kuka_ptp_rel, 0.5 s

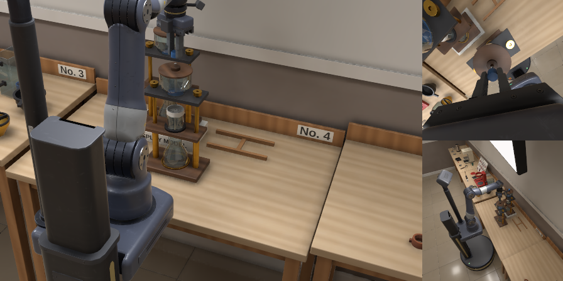R joints -5 17 73 0 91 -154, 472 34 1175, 0 0 -100, -36 -93 0, 23. Torso joints 512. Base. Camera -970 -592 1878, 79 27 -55, 35 -94 4

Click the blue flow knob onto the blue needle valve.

PTP_REL {A1 0.15, A2 1.01, A3 4.32, A4 0.00, A5 -5.32, A6 -0.15}
GRIP(0.4)
